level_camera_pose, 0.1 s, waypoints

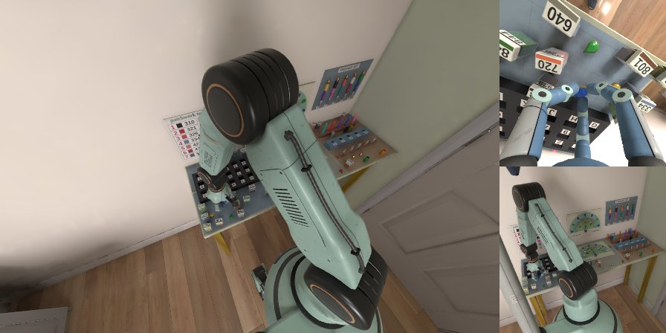R -122 694 307, 0 100 0, -94 0 -34, 15, tips 0 -16 146, 14 8 146, -13 8 146. Base. Camera 1532, 0 81 59, 100 0 0
R469673327500600500406500466015t500500500i500500500m500500500 B500500500

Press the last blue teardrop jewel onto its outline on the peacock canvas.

R477664332500600500400500491001t500502498i498498498m502498499
